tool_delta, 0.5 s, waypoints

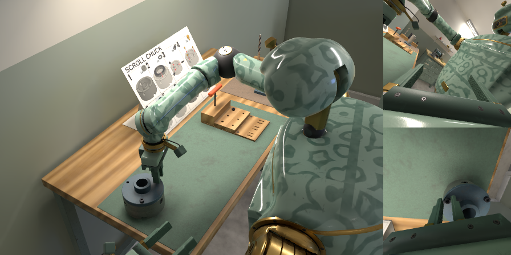R -121 810 796, 0 100 0, -25 0 -97, 20. L -49 723 520, 73 -21 65, 51 -47 -72, 110. Base. Camera 897, -1 62 79, 100 2 0

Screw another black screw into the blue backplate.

R500501500500500371500 L500500500 B500500501
